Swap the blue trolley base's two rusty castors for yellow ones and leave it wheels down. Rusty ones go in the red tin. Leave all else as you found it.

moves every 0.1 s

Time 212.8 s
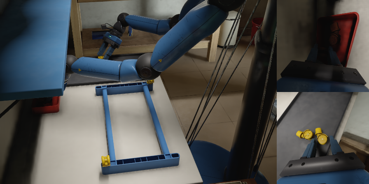C534 R449695618448574457434498575038e549642604 L395692516436576507577564500034e508637491

R501508497498500497462
R502508497498500497500
hold
hold
hold
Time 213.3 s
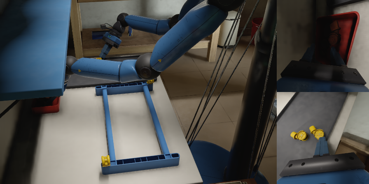C534 R449695618448573456434498575000e548642604 L394692516436576507577564500052e508637491

hold
hold
hold
L498501501
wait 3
R499501500500500500500
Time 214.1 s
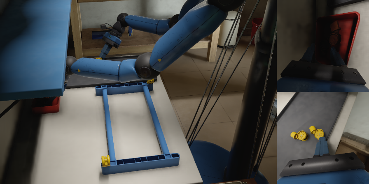C534 R449695618448573456434498575000e548642605 L394692516436576507577564500052e508636491

hold
hold
hold
R500500500500500500500
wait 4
R500500500
hold
hold
hold
R500500500500500500540
R500500500500500500540
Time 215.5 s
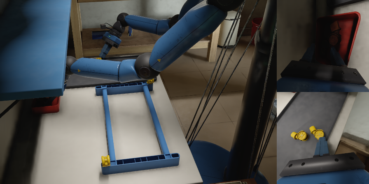C534 R449695618448573456434498575000e548642604 L394692516436577507577564500052e508637491

R500500500500500500540
R500500500500500500540
R500500500500500500540
R500500500500500500528
hold
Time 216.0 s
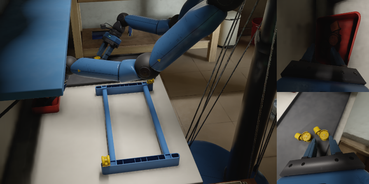C534 R449695618448573456434498575047e548642604 L394692516436577507577564500052e508637491

hold
hold
hold
R505497500500500498500 L506492498
R509493501500499497500 L512483497
R510484502 L514473497
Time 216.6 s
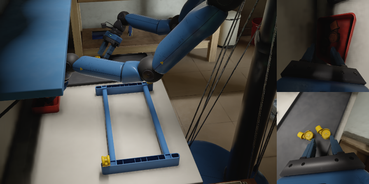C534 R451692618450575456433500575047e549643604 L397688515436577507577564500052e511639490

R508477502500497499503 L512466499
R507478498502491498500 L511463501500501500500
R507481493504485496506 L514466506501502499505
R507482488505481495500 L528478518503507495500
R508482486506479494500 L545492530505511491509
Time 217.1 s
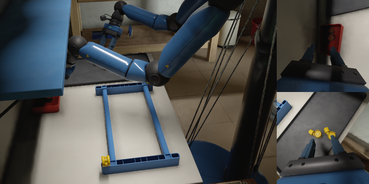C534 R455681615466580451418500557053e546641605 L409672521441579514580560497055e517643490

R508483487506480495500 L553502535506514488500
R507485490504483496500 L556506537507515485504
R505490493503488497500 L557508538507516484500
R503493496502492498500 L556509537506516483503
L557509537506516482500
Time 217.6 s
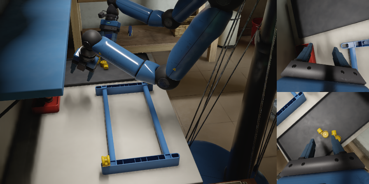C534 R458675611483585450406502535053e539636605 L439675541472589537590538478068e526648490

R500499499500499499500 L558508537506516483500
L558508536506517483500
L558507536507517482500
L558507535506516482500
L558507534506516483503
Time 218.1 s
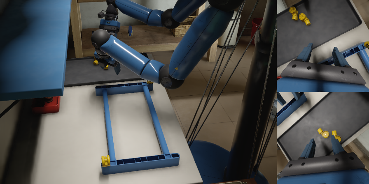C534 R458675611484585450406503535053e539636605 L470679560513586549588513454068e530649493

L555505532506515484500
L550504528505514485500
L537503521504510489500
L522502513503506493500
L511501506501503496500
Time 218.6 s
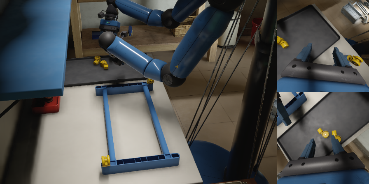C534 R458675611484585450406503535053e539636605 L490680571538578550579501439071e532649497

L505500503501502498500
hold
hold
L500500500
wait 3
L501499500
hold
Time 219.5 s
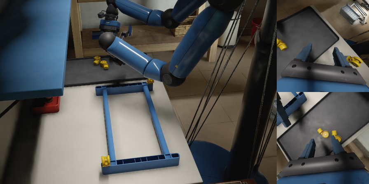C534 R458675611484585450406503535053e539636605 L491681572540577550578500437071e532649497

hold
hold
B500497503
B501487510
B503472520
B505459530
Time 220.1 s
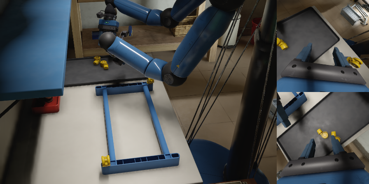C534 R457675610485585450406503533053e537636609 L491680572539576551579500439071e534649501

B506451536
L500500504499500500500 B507447539
L500500501 B507448539
B507453536
B505463529
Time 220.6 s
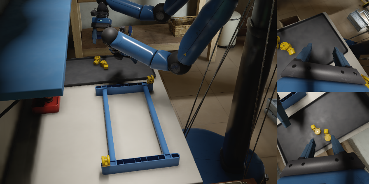C534 R448675619493585448402503518053e528636628 L487680587531577556588500452071e540649520

B503476519
B501489509
hold
hold
hold
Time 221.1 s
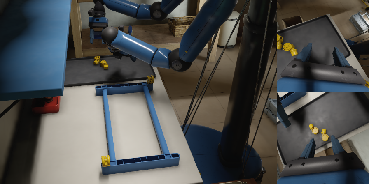C534 R445675620495585448401503515053e525636632 L486680589529577557589500455071e541649525

hold
hold
hold
hold
hold
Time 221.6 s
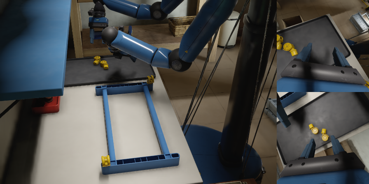C534 R445675620495585448401503515053e525636632 L486681589529577557589500455071e541649525

hold
R500505502500500501500
R500510504500500502500
R500511505
R499509504500501501500
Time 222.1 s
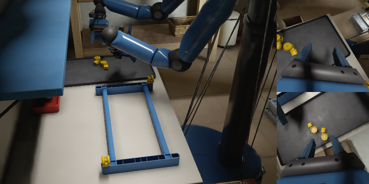C534 R445678621493585448401501515053e526636632 L486680589529577557589500455071e541649525

R499505502
R500502500500500501500
R500500500
hold
hold
hold
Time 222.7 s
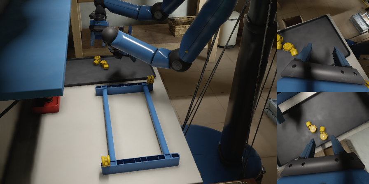C534 R445680622492585448401500515053e527637632 L486680589529577557589500455071e541649525

R500507498
R500515495
R500523492
R498527491
R498524491
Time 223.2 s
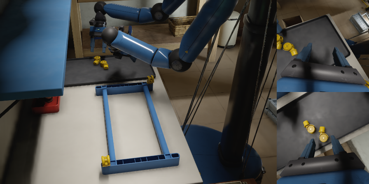C534 R444690619492585448401500515053e527637631 L486680589529577557589500455071e541649525

R499519492
R500514493
R500510494500500500460
R499506497500500500460
R499502499500500500460
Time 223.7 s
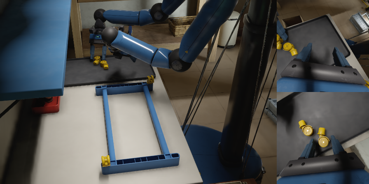C534 R444697615492585447401500515049e526637630 L486680589529577557589500455071e541649525

R500500499500500500460
R500500499500500500465
hold
hold
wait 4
R500500501
